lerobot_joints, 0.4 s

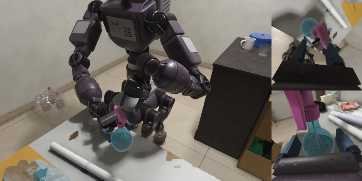R joints 71 -1 -74 50 23 17 -150, 606 327 78, 23 97 -5, 97 -23 0, 94. L joints 26 48 8 122 -123 99 62, 571 361 221, 40 -18 -90, 47 -80 37, 52. Torso joints 188. Camera 1020 724 663, -67 -50 -55, -60 80 0
{"right_j1.pos": 70.8, "right_j2.pos": -1.2, "right_j3.pos": -74.5, "right_j4.pos": 49.9, "right_j5.pos": 23.5, "right_j6.pos": 17.1, "right_j7.pos": -150.1, "right_grip.pos": 100, "left_j1.pos": 25.8, "left_j2.pos": 48.4, "left_j3.pos": 8.4, "left_j4.pos": 121.9, "left_j5.pos": -123.1, "left_j6.pos": 99.4, "left_j7.pos": 62.1, "left_grip.pos": 56, "t1.pos": 187.7}

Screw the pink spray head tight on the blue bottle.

{"right_j1.pos": 73.6, "right_j2.pos": -3.7, "right_j3.pos": -78.2, "right_j4.pos": 44.8, "right_j5.pos": 30.4, "right_j6.pos": 19.8, "right_j7.pos": -152.8, "right_grip.pos": 77, "left_j1.pos": 43.8, "left_j2.pos": 60.2, "left_j3.pos": -14.3, "left_j4.pos": 109.3, "left_j5.pos": -111.9, "left_j6.pos": 107.1, "left_j7.pos": 98.1, "left_grip.pos": 56, "t1.pos": 188.0}
